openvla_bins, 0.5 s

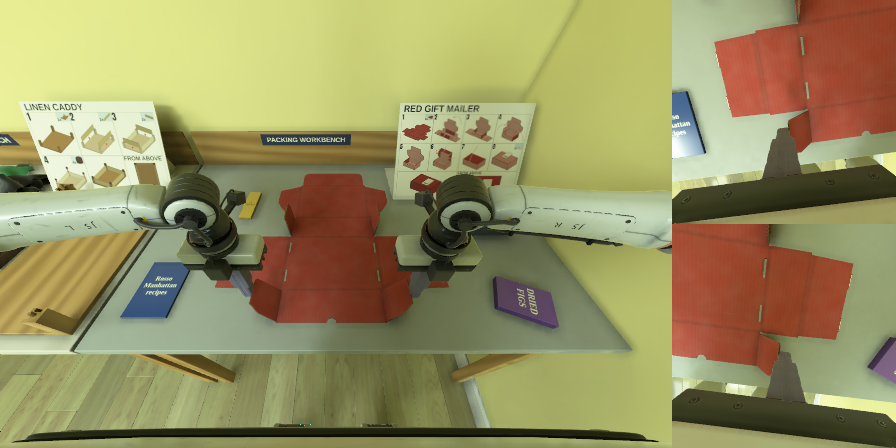R 173 146 492, 1 67 74, 100 -1 -1, 0. L -193 144 494, -1 67 74, 100 1 0, 0. Base. Head 0 48. Camera 528, 0 -67 -74

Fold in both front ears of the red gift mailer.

87 121 121 128 117 137 0 169 122 121 128 139 119 0 128 128 128 128 128
